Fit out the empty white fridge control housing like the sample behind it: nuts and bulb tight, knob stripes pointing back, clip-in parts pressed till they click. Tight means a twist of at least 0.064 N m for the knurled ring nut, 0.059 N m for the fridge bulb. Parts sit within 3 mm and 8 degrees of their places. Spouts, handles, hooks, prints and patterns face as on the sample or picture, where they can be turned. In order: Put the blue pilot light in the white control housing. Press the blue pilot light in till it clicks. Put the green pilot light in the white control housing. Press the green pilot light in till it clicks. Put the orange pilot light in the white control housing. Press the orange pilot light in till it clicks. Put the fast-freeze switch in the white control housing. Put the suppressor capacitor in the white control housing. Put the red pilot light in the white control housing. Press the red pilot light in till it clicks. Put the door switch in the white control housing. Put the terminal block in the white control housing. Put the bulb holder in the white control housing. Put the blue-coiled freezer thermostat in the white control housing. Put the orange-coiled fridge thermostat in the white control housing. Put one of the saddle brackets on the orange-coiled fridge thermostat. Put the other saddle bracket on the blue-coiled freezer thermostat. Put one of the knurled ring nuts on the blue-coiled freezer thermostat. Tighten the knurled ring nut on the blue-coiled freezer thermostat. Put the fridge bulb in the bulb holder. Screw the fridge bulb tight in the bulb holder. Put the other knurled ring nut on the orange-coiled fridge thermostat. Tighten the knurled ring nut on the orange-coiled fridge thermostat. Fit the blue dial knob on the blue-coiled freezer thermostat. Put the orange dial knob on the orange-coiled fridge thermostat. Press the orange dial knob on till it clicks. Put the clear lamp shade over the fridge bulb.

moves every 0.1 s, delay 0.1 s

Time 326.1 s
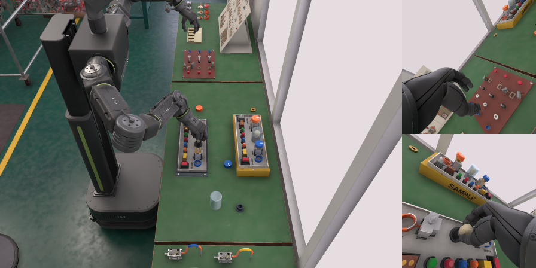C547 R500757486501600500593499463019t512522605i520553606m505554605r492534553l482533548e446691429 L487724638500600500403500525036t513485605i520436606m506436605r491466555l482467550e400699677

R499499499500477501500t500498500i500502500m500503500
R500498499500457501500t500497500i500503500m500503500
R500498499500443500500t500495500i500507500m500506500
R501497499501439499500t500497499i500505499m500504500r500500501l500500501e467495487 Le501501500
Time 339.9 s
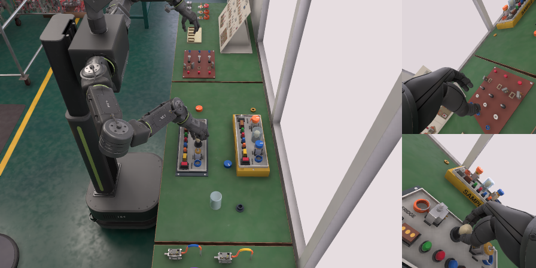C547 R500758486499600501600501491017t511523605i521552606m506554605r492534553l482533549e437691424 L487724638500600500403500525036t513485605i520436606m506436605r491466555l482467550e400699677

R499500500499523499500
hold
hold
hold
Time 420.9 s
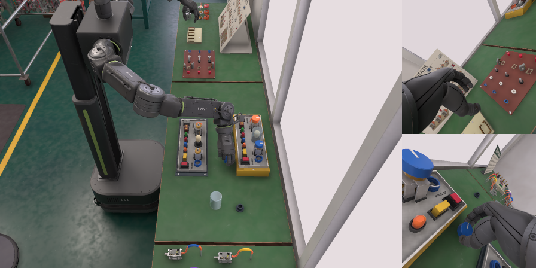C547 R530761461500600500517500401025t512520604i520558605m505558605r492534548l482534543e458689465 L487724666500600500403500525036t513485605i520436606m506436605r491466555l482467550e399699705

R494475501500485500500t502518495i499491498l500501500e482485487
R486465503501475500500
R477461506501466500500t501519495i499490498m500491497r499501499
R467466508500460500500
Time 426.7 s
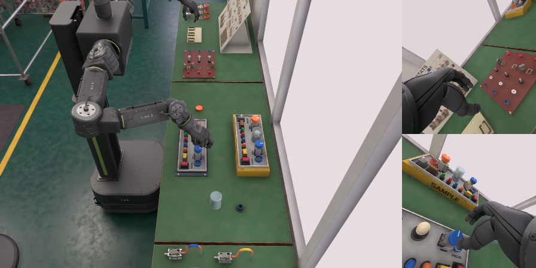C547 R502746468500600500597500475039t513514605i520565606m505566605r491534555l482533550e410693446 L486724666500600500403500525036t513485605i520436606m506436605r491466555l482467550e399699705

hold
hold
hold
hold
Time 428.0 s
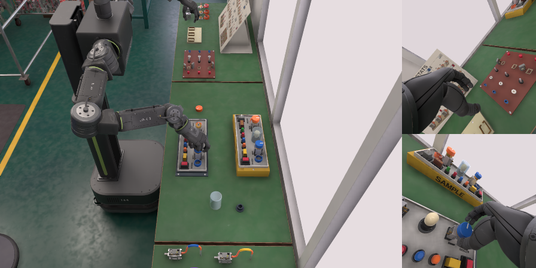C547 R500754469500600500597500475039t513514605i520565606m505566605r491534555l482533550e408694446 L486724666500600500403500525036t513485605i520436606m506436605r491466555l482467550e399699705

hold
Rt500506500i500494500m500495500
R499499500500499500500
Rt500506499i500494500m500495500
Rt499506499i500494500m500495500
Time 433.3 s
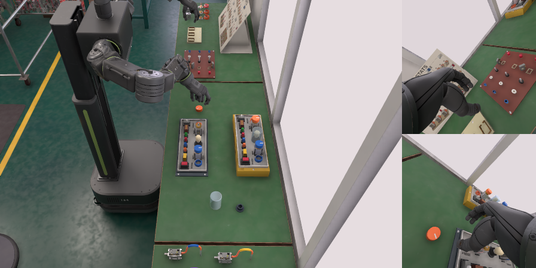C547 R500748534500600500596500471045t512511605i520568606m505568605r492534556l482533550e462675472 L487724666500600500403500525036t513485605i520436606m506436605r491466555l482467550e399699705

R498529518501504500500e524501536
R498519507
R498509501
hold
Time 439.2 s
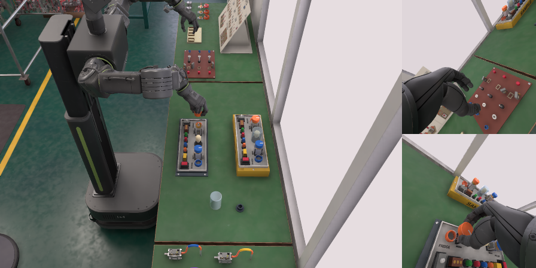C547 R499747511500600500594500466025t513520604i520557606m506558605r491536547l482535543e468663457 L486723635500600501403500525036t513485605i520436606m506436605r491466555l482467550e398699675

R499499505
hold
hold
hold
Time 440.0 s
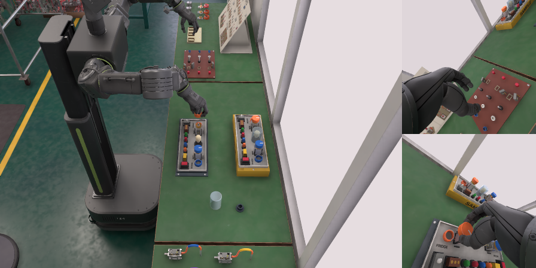C547 R499747511500600500594499466025t513520604i520557606m506558605r491536547l482535543e468663456 L486724635500600500403500525036t513485605i520436606m506436605r491466555l482467550e398699674

Rt501519495i499489497r500501500
hold
hold
R499498497500485500500
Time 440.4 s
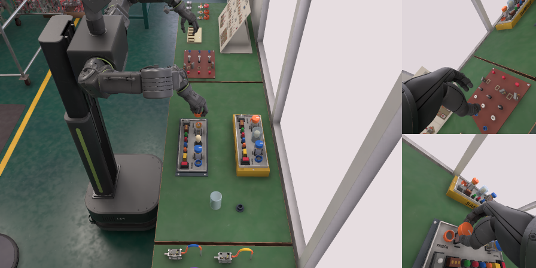C547 R499747512500600499594499466025t512520604i520557606m506558605r491536547l482535543e468663456 L486724636500600500403500525036t513485605i520436606m506436605r491466555l482467550e398699674

R499496495500470500500e480506467
R498496493500459500500e471519451
R498498491501456500500e466530447
R499499491501456500500e465534452
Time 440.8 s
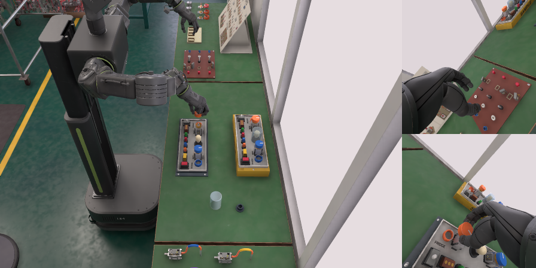C547 R499746511500600499600500494025t512520605i520557606m506559605r491536547l482535543e463665447 L486724636500600500403500525036t513485605i520436606m506436605r491466555l482467550e398699674

R500500492501456500500e466533459
R500500493500456500500t503520494m499491496e471530469
R500500493500456500500e477521478
R500500493501456499500e484514487
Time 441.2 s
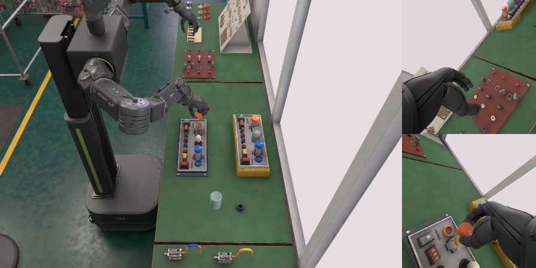C547 R499746508499600499588501547025t512520605i520557606m505558605r491536547l482535543e451676431 L486724635500600500403500525036t513485605i520436606m506436605r491466555l482467550e398699674

R500501494501456499500e491510492
R500501494501456499500e498509497
R500501494501456500500e506508503
R500502495501455500500e511510506
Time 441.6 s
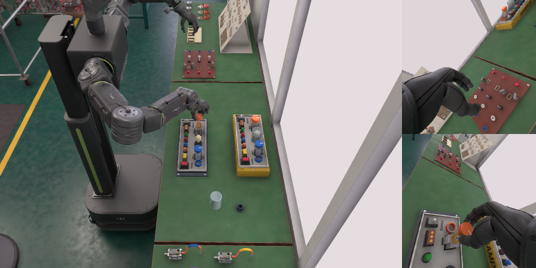C547 R499746506500600499552501586025t513520605i520557606m505558604r491536547l482535543e447681428 L486724635500600500403500525036t513485605i520436606m506436605r491466555l482467550e398699674

R499503496501455500500
R499503497501455500500
R498505497500456500500
R498507498500461500500
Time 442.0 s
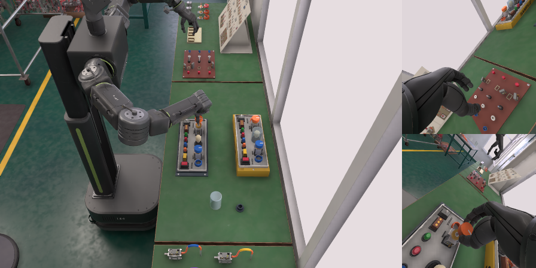C547 R499748504500600500499500600025t513520605i520557606m505558604r491536547l482535543e452685431 L486724636500600500403500525036t513485605i520436606m506436605r491466555l482467550e399700674

R499509499500468500500
R499507500500480500500
R499503500
Re503496503
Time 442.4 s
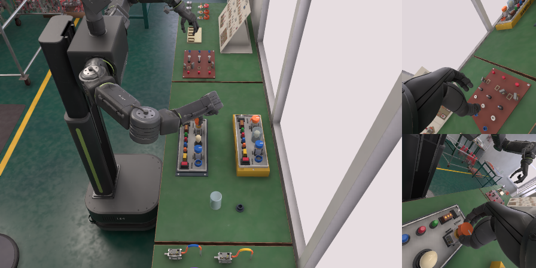C547 R499750504499600500459500591025t513520605i520557606m505558604r491536547l482535543e458688436 L486724636500600500403500525036t513485605i520436606m506436605r491466555l482467550e398700674

hold
hold
hold
R499502499
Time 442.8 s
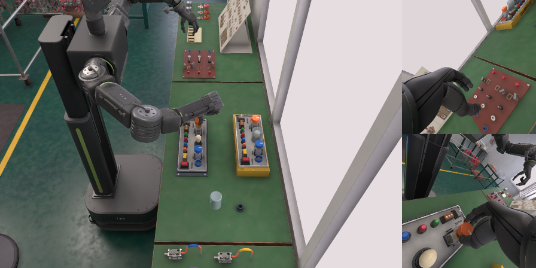C547 R499750504499600500457500591025t513520605i520557606m505558604r491536547l482535543e459687436 L486724636500600500403500525036t513485605i520436606m506436605r491466555l482467550e398699674

R499505500500500499500
R499507500
R499507500
R499506499
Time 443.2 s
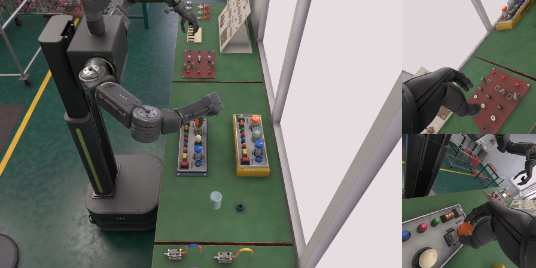C547 R499752504500600500458500591025t513520605i520557606m505558604r491536547l482535543e459688436 L486724636500600500403500525036t513485605i520436606m506436605r491466555l482467550e398699674

R499505499
hold
hold
Rt501520494m500492498
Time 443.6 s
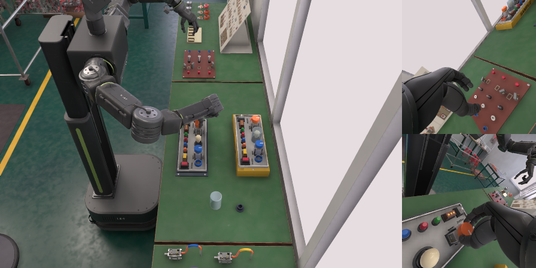C547 R499754504500600500458500591024t513520605i520557606m505558604r491536547l482535543e459689437 L486724636500600500403500525036t513485605i520436606m506436605r491466555l482467550e398699674

hold
hold
Rt501510498i499494499m500496499
Rt501500500i500499500m500499500
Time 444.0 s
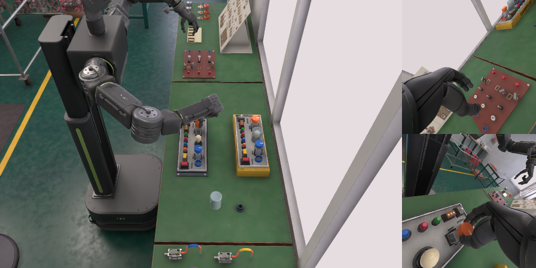C547 R499754504500600500458500591025t512520604i520557606m505559605r491536547l482535543e459689437 L486724636500600500403500525036t513485605i520436606m506436605r491466555l482467550e398699674

R499499500t501499500i500501500m500501500
Rt501499500i500502500m500501500
R499494499t500499500i500502500m500502500
R499490499t500498500i500503500m500503500
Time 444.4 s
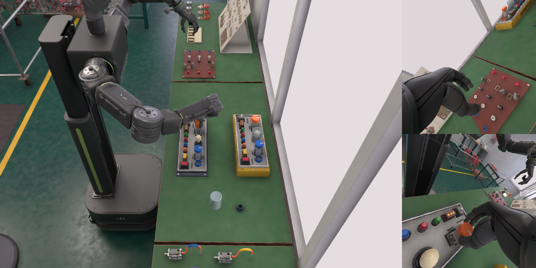C547 R499754504500600500458500591029t513518605i520559606m505560605r491536547l482535543e459689437 L486724636500600500403500525036t513485605i520436606m506436605r491466555l482467550e398699674

R498487501t500494500i500507500m500507500r500498502l500499503
R497489504t500495500m500506500r500499502
R495492509m500503500r500498505l501498505
R494496514t500499500r500500504l500500503
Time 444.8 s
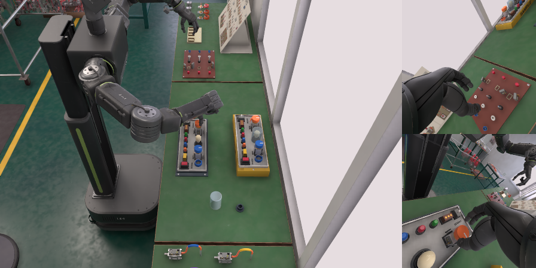C547 R499750505500600500458500591040t513513605i520565606m505566605r491535549l482534545e459688436 L486724636500600500403500525036t513485605i520436606m506436605r491466555l482467550e398699674

R493499514i500500499r500499503
R494502512r500500502l500500501
R496503507r500500502l500500501
R498505503r500500502
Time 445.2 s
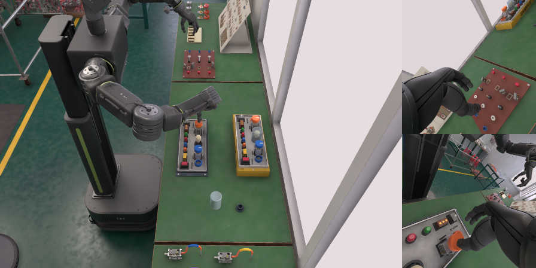C547 R497750509500600500458501591040t513513605i520566605m505566605r492534553l482534548e460687438 L486724636500600500403500525036t513485605i520436606m506436605r491466555l482467550e398699674

R499505500l500500501
R499505499r500500501
R499506499
R499508499t500501500
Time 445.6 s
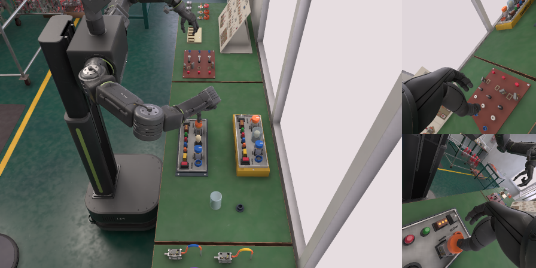C547 R497751510501600499458501591041t513512605i520566605m505566605r492534555l481534549e461688438 L485724636500600500403500525036t513485605i520436606m506436605r491466555l482467550e398699674

R500510499
R500510499
hold
Rt499503500
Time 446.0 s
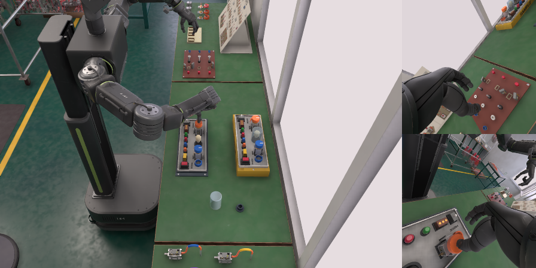C547 R497751510501600498458502591042t513511604i520566605m505566605r492534555l481534549e461688438 L485724636500600500403500525036t513485605i520436606m506436605r491466555l482467550e398699674

hold
hold
R499499499t499504500e499499499
R500490498t499504501e498496498
R502486493t499504501e496493497
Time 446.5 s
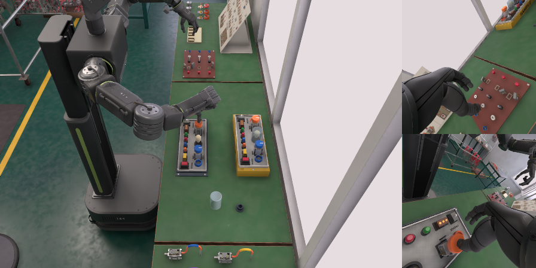C547 R497751510501600498458502591040t513513604i520566605m505566605r492534555l481534549e461688439 L486724636500600500403500525036t513485605i520436606m506436605r491466555l482467550e399699674

R504486487t500500501
R504489484t500498500
R506491483
R504495488
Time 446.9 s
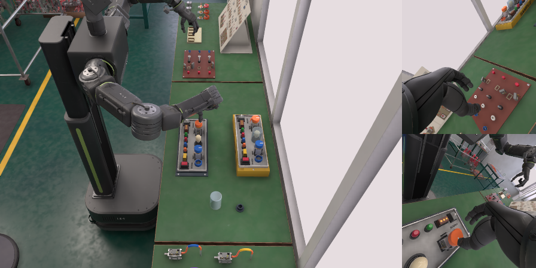C547 R499747506500600500458500591039t512514605i520566605m505566605r492534555l481534549e459686437 L486724636500600500403500525036t513485605i520436606m506436605r491466555l482467550e399700674

hold
hold
hold
hold
R501492489500504500500t500494500i500505500m500505500
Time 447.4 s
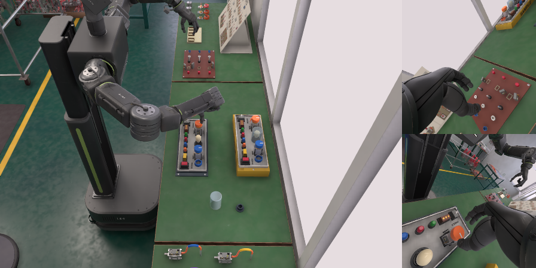C547 R500746504500600500458500591040t512513605i520566605m505566605r492534555l481534549e459686436 L486724636500600500403500525036t513485605i520436606m506436605r491466555l482467550e399700674

R504485476500508500500t500492500i500508500m500507500
R507484458500514500500
R509489445500519500500
R511495437500524500500e465503476
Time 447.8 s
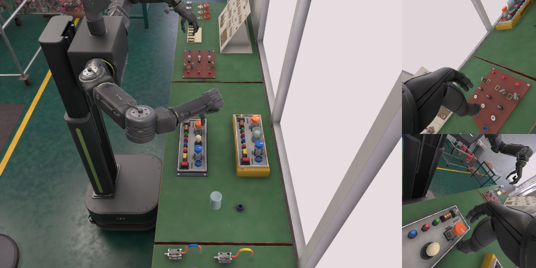C547 R501742497500600500465500594053t512507605i520572605m505572605r492534555l481534549e454685432 L486724636500600500403500525036t513485605i520436606m506436605r491466555l482467550e399700674

R511498434500527500500e466501479
R512499434500529500500
R512499434500530500500
R511500434500531500500
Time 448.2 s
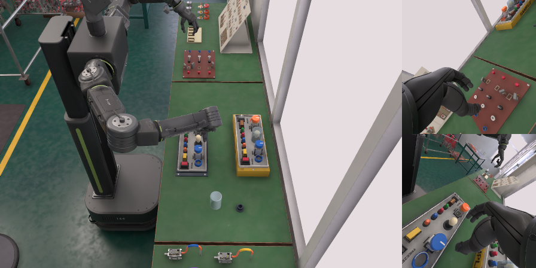C547 R506741474500600500497500600055t512505605i520573605m505573605r492534555l481534549e442686424 L486724635500600500403500525036t513485605i520436606m506436605r491466555l482467550e399700674

R511500434499531500500
R511500434499531500500
R512500434499531500500
R512501435500530500500
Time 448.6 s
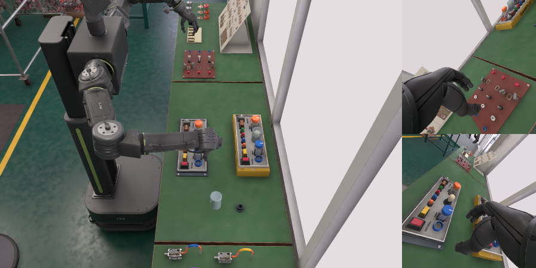C547 R510741450500600501534500594055t512505605i520573605m505573605r492534555l481534549e432689420 L486724635500600500403500525036t513485605i520436606m506436605r491466555l482467550e399700674

R512503436500528500500e496499500
R511507438499525500500
R510512443499521499500
R508517457499516499500
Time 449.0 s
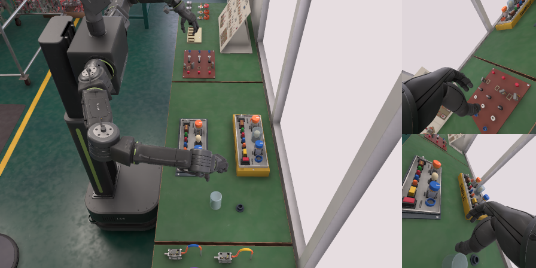C547 R515742427499600501565499576055t512505605i520573605m505573605r492534555l481534549e430689419 L486724635500600500403500525036t513485605i520436606m506436605r491466555l482467550e399700674

R505520473499511499500
R503514487499506500500
R501507496499503500500
R500501500
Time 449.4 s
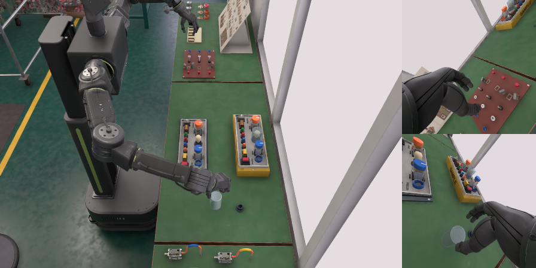C547 R517748415500600501576499565055t512505605i520573605m505573605r492534555l481534549e432691420 L486724635500600500403500525036t513485605i520436606m506436605r491466555l482467550e399700674

hold
hold
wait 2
R499499502
hold
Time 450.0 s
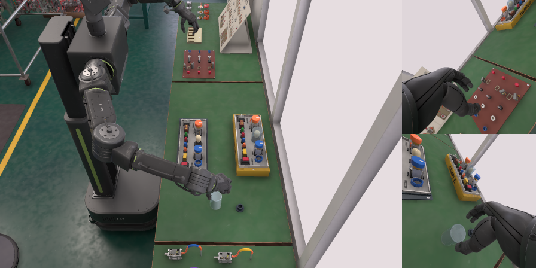C547 R517749415500600501577500564055t512505605i520573605m505573605r492534555l481534549e432691420 L486724635500600500403500525036t513485605i520436606m506436605r491466555l482467550e399700674

R499499502
hold
hold
hold
R497505500
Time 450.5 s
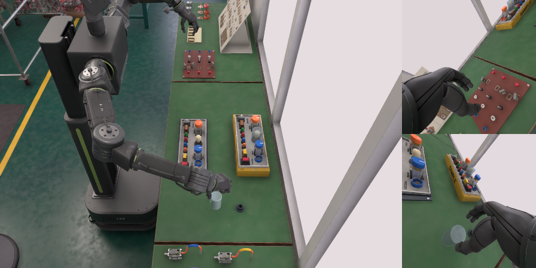C547 R517749415500600501577500564055t512505605i520573605m505573605r492534555l481534549e432691420 L486724635500600500403500525036t513485605i520436606m506436605r491466555l482467550e399700674

R496512499499500500500
R496518499
R498519500
R499516501
